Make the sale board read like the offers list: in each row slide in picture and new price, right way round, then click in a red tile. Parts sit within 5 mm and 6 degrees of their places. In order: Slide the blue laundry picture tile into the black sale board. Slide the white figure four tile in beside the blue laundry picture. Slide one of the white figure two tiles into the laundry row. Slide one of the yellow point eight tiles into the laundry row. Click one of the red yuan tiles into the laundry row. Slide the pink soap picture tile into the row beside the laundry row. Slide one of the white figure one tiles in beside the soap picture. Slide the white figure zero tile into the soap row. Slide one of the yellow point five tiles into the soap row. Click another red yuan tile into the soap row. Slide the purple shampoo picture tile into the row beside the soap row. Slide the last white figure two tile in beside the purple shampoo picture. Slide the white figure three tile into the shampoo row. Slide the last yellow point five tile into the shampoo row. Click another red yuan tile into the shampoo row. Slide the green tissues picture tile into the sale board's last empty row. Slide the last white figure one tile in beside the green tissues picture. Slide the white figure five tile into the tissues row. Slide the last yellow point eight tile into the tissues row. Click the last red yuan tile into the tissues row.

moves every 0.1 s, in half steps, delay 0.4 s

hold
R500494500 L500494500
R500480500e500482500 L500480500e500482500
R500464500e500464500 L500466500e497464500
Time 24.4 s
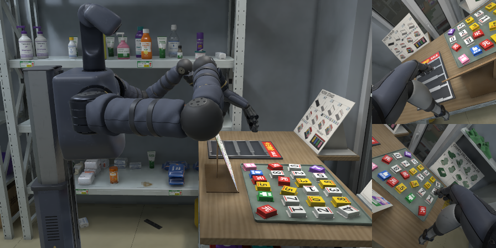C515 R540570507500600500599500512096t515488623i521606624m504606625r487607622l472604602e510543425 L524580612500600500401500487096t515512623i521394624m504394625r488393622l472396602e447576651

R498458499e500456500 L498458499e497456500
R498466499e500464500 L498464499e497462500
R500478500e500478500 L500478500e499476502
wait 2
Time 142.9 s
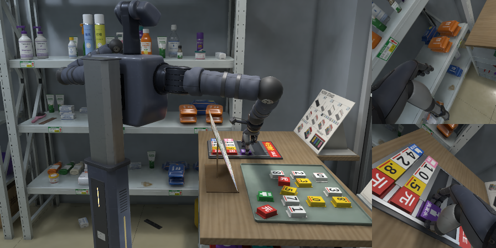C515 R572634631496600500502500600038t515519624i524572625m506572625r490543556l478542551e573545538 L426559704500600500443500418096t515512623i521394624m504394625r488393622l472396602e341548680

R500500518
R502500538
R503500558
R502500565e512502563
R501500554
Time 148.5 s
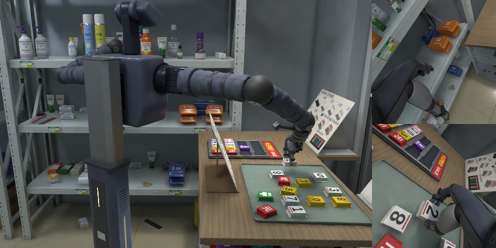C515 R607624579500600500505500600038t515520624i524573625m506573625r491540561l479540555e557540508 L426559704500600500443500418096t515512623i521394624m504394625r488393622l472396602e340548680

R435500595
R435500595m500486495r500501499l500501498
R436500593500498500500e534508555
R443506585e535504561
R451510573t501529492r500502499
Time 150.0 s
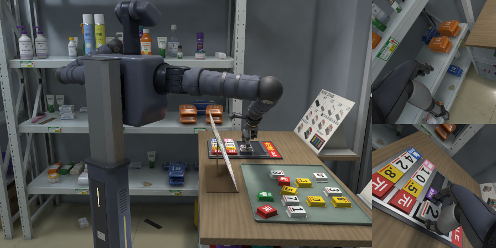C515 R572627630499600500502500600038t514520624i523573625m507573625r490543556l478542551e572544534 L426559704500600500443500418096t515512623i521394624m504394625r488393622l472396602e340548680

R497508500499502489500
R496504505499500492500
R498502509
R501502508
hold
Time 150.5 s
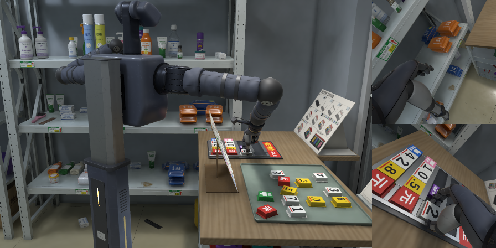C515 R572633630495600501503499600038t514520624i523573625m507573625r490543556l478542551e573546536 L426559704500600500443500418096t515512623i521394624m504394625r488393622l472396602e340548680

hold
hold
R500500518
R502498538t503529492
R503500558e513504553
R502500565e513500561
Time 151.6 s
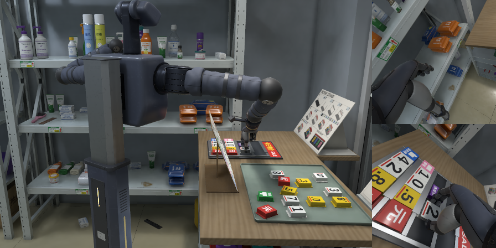C515 R572633642497600501503499600038t514520624i523573625m507573625r490543556l478542551e575547547 L426559704500600500443500418096t515512623i521394624m504394625r488393622l472396602e340548680

hold
R500496500t503522495i499489498m499489497
R500490497t501508499i500496499m500496499
R504474493t500499500i500501500m500501500
R509456484501502498500t499498500i500502500m500502500
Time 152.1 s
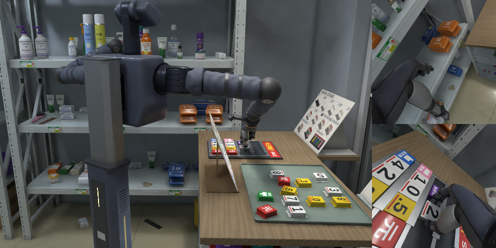C515 R573633647497600501503499600038t514520624i523573625m507573625r490543556l478542551e576547552 L426559704500600500443500418096t515512623i521394624m504394625r488393622l472396602e340548680

R521458457500504500500t499495500i500504500m500504500
R534472429500506500500t500490500i500509500m500509500r500499502l500499501
R548486407500510500500t500493500i500507500r500498506l501498505
R555494395500516500500t501496500r500498505l500498504
R558498389497522500500r500497505l501499506
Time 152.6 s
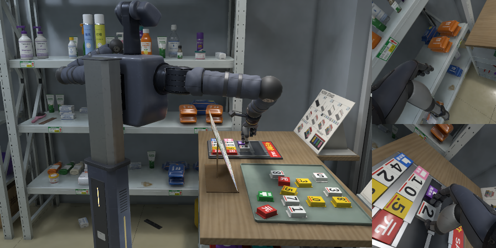C515 R574627644498600502504498600040t515519625i524574625m506574625r490543556l478542551e575545548 L426559704500600500443500418096t515512623i521394624m504394625r488393622l472396602e340548680

R556500388497526500500r500498503
R556500388498530499500r500499503l501500504
R558500389500534500500l500500502
R558500389500538500500r500500502
R558502389497540500500r500501501e456492444
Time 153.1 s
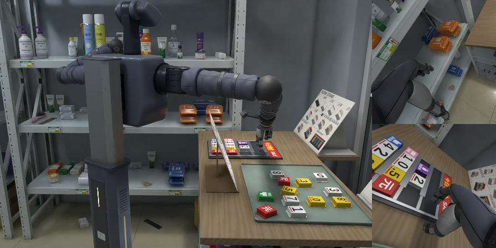C515 R588624618498600501518499598056t515511625i524582625m506582625r490540562l478539556e569542526 L426559704500600500443500418096t515512623i521394624m504394625r488393622l472396602e340548680

R558500389497544500500r500501501e456496450 Le502506501
R558500389498548499500r500501501e458496457
R558500389498550499500e463494463
R556502388497552500500e468496470
R558500389498556499500e472496474
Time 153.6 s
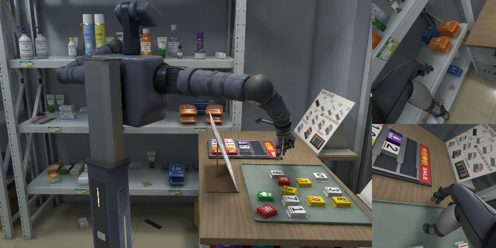C515 R604624588499600501550500586056t515511625i524582625m506582625r490540565l479539559e557540507 L426559704500600500443500418096t515512623i521394624m504394625r488393622l472396602e340547679

R558500389498560499500e478500479
R558500389498562499500e485504484
R557500391498564499500e491506492
R552512399498560499500e502510501 Le498498499
R546524415500554500500e514512512
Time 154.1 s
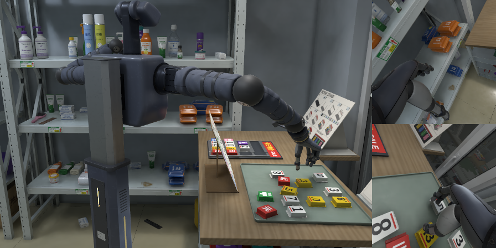C515 R620624558500600501586500552056t515511625i524582625m506582625r490540566l479539559e548539498 L426559704500600500443500418096t515512623i521394624m504394625r488393622l472396602e340548680

R535530440500540500500 Le503508503
R521528460498526499500
R510516482498514499500
hold
hold
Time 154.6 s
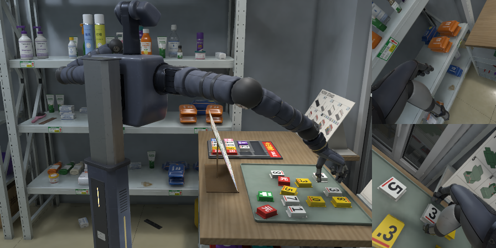C515 R634628531500600501600500500056t515511625i524582625m506582625r490540566l479539559e547540497 L426559704500600500443500418096t515512623i521394624m504394625r488393622l472396602e340548680

hold
hold
hold
hold
hold
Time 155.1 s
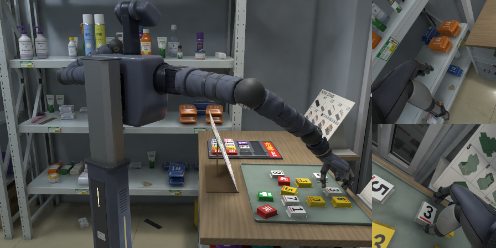C515 R636631528500600500600500491056t515511625i524582625m506582625r490540566l479539559e549541499 L426559704500600500443500418096t515512623i521394624m504394625r488393622l472396602e341549680

hold
R500516500
R500528500
R500522500
hold
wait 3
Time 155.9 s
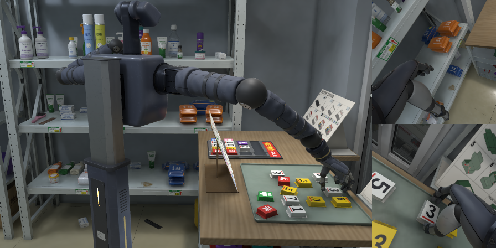C515 R636634528500600500600500492056t515511625i524582625m506582625r490540566l479539559e551541500 L426559704500600500443500418096t515512623i521394624m504394625r488393622l472396602e341549680

R500500503t500504500i500496500m500496500
Rt500512500i500489500m500488500
R500500503i500489500
R500498500t500507499i500497500m500497499r500500499
R500486500t501517497i499494499m500495498r500500497l500500498
R499472502t502528493i499490498m499490496
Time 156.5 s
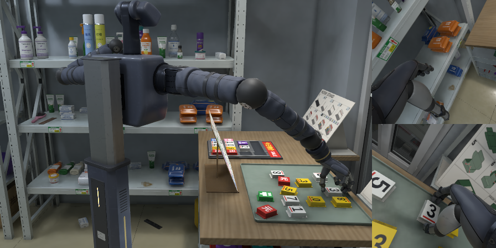C515 R636635528500600500600500492054t515512625i524581625m506582625r490540566l479539559e551541501 L426559704500600500443500418096t515512623i521394624m504394625r488393622l472396602e341549680

R490460515t502528493i499487497m499488496r500500497l501500497
R478456532t503529492i499484496m499485495r500500497
R463466558500498500500m500485496l501501498
R450480583i498484497r500500497l500501498e494504495
R440490604l500500498e503508503
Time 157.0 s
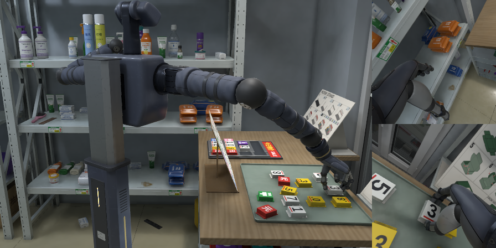C515 R636632529500600500600500492043t515518624i524576626m506576625r490540564l478539558e550541500 L426559704500600500443500418096t515512623i521394624m504394625r488393622l472396602e341549680

R434494612500498500500r499500497l500500498e514506512
R430498616e526502522
R429500618r500501498l500501498e540500537
R429502618500498503500e549498547
R430500616e556498561
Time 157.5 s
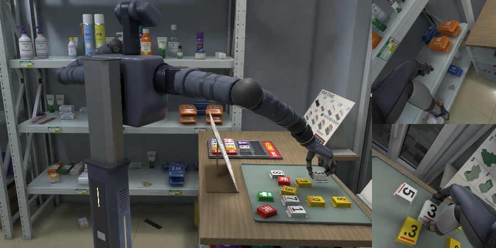C515 R625624546501600500600499492042t515518624i524575625m507576625r491540560l479540554e547541497 L426559704500600500443500418096t515512623i521394624m504394625r488393622l472396602e340548680

R430502616499498502500r499501499l500501499
R430500616500496500500
R430500616
R430500616r500502499e559498616
R430500616499498502500e552496631
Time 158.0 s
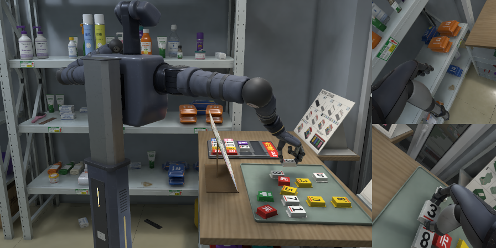C515 R605624577500600500600500494042t515519624i523576625m507576625r491541557l478541552e558542508 L426559704500600500443500418096t515512623i521394624m504394625r488393622l472396602e341549680

R431500615e540498634
R436506606502498501500e526502627
R445512590502498501500
R461514564
R473514540
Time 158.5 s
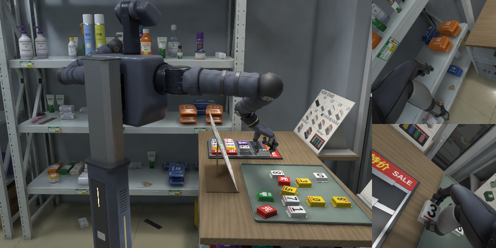C515 R586624608501600500600499496042t515519624i523576625m507576625r490543556l478542551e573541537 L426559704500600500443500418096t515512623i521394624m504394625r488393622l472396602e341549680

R487508521
hold
hold
hold
hold
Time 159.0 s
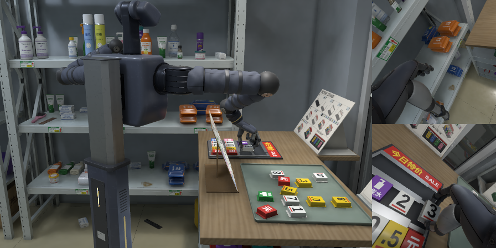C515 R573627629500600500600500497042t515519624i523576625m507576625r490543556l478542551e576543564 L426559704500600500443500418096t515512623i521394624m504394625r488393622l472396602e341549680

hold
R500498497
hold
R501500498
hold
hold
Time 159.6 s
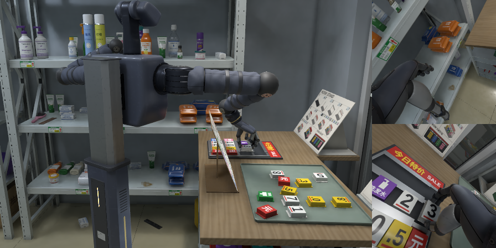C515 R572627630500600500600500497042t515519624i523576625m507576625r490543556l478542551e576544565 L426559704500600500443500418096t515512623i521394624m504394625r488393622l472396602e341549680

R500516500500500506500
R500530500504500511500
R503528500
R504518498
R500510500500500494500
R496510502499500489500
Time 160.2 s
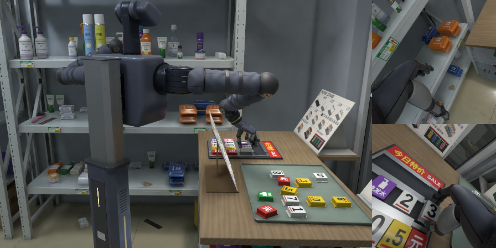C515 R572628630498600500600502497042t515519624i523576625m507576625r490543556l478542551e576544564 L426559704500600500443500418096t515512623i521394624m504394625r488393622l472396602e341549680

R496508505499500492500
R499502510
hold
hold
hold
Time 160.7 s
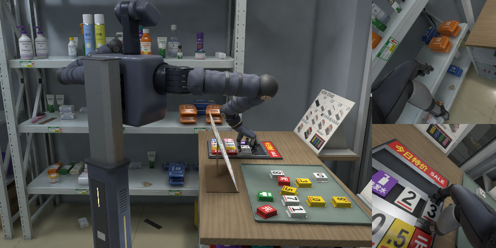C515 R572633630499600501600501497042t515518624i523575625m507575625r490543556l478542551e576547565 L426559704500600500443500418096t515512623i521394624m504394625r488393622l472396602e341549680

R501500527e499494526
R501500551
R503500561
R503500552
R501500530
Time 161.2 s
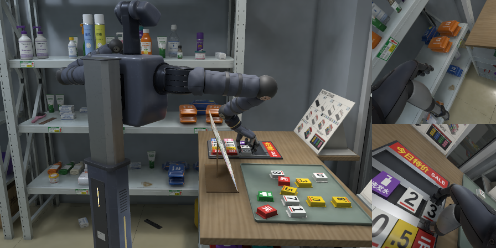C515 R572633631500600502600500497042t515518624i523575625m507575625r490543556l478542551e576547567 L426559704500600500443500418096t515512623i521394624m504394625r488393622l472396602e341549680

hold
hold
hold
R500496500t502523495i499489498m499490498
R501490498t500508499i500496499m500496499
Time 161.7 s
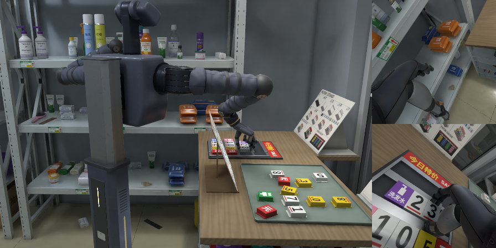C515 R573633644500600501600500497042t515518624i523575625m507575625r490543556l478542551e574548578 L426559704500600500443500418096t515512623i521394624m504394625r488393622l472396602e341549680

R502474491500502500500t500499500i500501500m500501500
R505456478t500498500i500502500m500502500
R507458448500506500500t500495500i500504500m500504500e509474450
R513474417500510500500t500492500i500507500m500506500r500499502l500500503e509478421
R521486389499512502500i500505500m500505500r500498506l501498505e503488398
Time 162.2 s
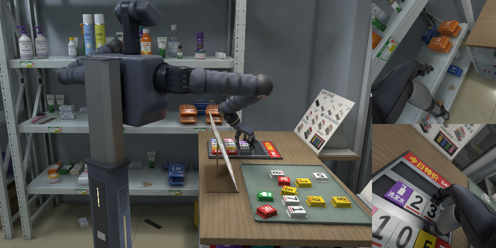C515 R573633643500600501600500497043t515518625i523575625m506576625r490543556l478542551e575547577 L426559704500600500443500418096t515512623i521394624m504394625r488393622l472396602e341549680

R525494375499514502500t500497500r500498504l500499503e496492378
R525498366500516500500r500498506l501498505e484496371
R525500366500516500500r500499505e472496366
R525500366497516500500
R525500366497516500500l500500502
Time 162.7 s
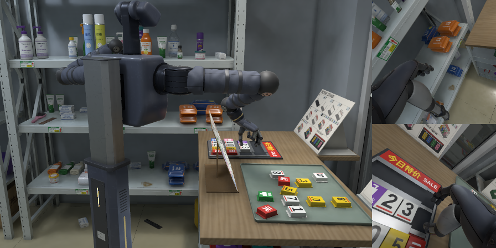C515 R576624627500600501600500490054t515512624i523581625m506581625r490542558l478541554e577542560 L426559704500600500443500418096t515512623i521394624m504394625r488393622l472396602e341549680

R525500366500514500500r500500501
R525500366500514500500r500500501
R525500366498516499500
R525500366498516499500e403498401
R525500366500516500500e400496414
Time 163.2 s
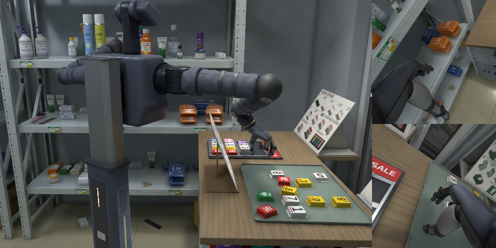C515 R583624591500600501597500476056t515511624i523582625m506582625r490540565l479539559e568541524 L426559704500600500443500418096t515512623i521394624m504394625r488393622l472396602e341549680

R525502369500516500500e407490431
R523512380497514500500e427490453
R520524396497512500500
R514530425500508500500
R510526451500506500500
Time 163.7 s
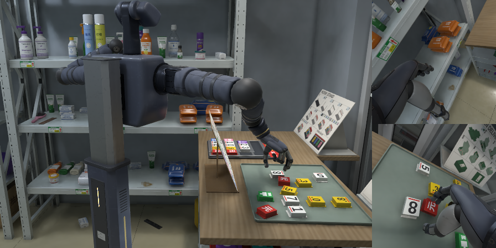C515 R591624555500600501593500463056t515511624i523582625m506582625r490540566l478539560e544541495 L426559704500600500443500418096t515512623i521394624m504394625r488393622l472396602e341549680

R504516477
hold
R500500500
hold
R502502501
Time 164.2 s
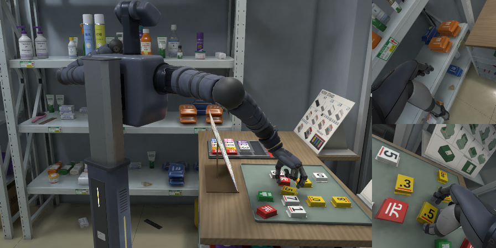C515 R596630530500600500589500454056t515511624i523582625m506582625r490540566l478539560e531539487 L426559704500600500443500418096t515512623i521394624m504394625r488393622l472396602e341549680

R500516500
R500528500
R500520500
hold
R500500500
hold
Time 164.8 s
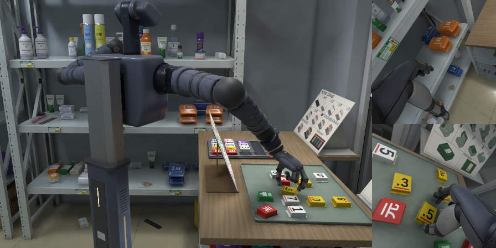C515 R596632529500600500589500453056t515511624i523582625m506582625r490540566l478539560e532539487 L426559704500600500443500418096t515512623i521394624m504394625r488393622l472396602e341549680

Rt500504500i500496500m500496500
Rt500512500i500488500m500488500
R500500503t500512500i500489500m500489500
Rt500507499i500497499m500497499r500500499l501500499
R499498502t501517497i499495499m500495498r500500497l501500498
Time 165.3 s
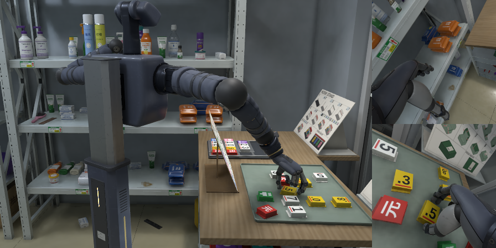C515 R596634529500600500589500453056t515511624i523582625m506582625r490540566l478539560e534540488 L426559704500600500443500418096t515512623i521394624m504394625r488393622l472396602e341549680

R500486500t503528493i499490498m499490496l501500497
R500472503t502528493i499487498m499488496r500500497
R497460516t502528493i499484497m499485496r500500497l501500497
R491456535r500500497
R485466566500498500500r500500497l500500498e519508511
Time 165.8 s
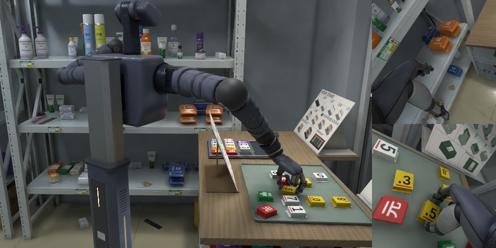C515 R596634530500600500589500454044t515517624i524576625m507576625r490540565l479539559e534540488 L426559704500600500443500418096t515512623i521394624m504394625r488393622l472396602e341549680

R481480594500496500500t502529492r500500497l500500498
R475490615500494500500
R472496626500490500500r500501498l500501498
R472498631500488500500
R471498630500486500500
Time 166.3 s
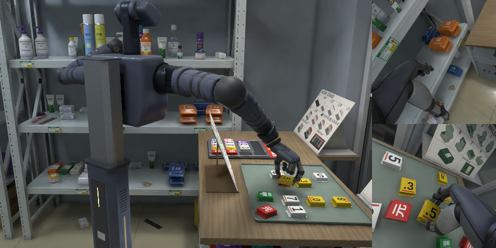C515 R594625537500600500589500454042t515518624i524575625m506575625r490540560l479539555e534539488 L426559704500600500443500418096t515512623i521394624m504394625r488393622l472396602e341549680

R471500630500484500500r499501499l500501499
R471500630502482501500
R471500630500480503500
R472500628499480502500r500501499l500501499e561494628
R472500628500478500500
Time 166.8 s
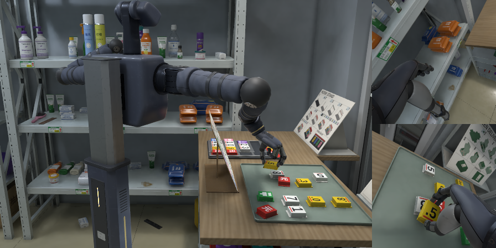C515 R586624571501600500593499462042t515518624i524575625m506575625r490541558l479540552e557541507 L426559704500600500443500418096t515512623i521394624m504394625r488393622l472396602e341549680

R472500628501476498500
R471506617502476501500
R475512600502478501500
R483514572500484500500e503504574
R489514546500490500500e500500552
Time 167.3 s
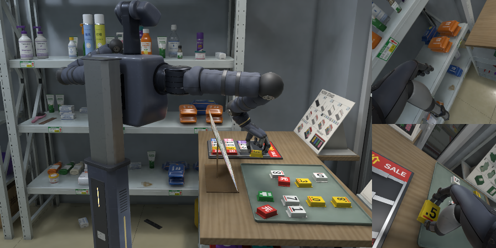C515 R578624605500600500598500480042t515518624i524575625m506575625r490542556l478542551e574541541 L426559704500600500443500418096t515512623i521394624m504394625r488393622l472396602e341549680

R496506523e500500521
hold
R501500498
hold
hold
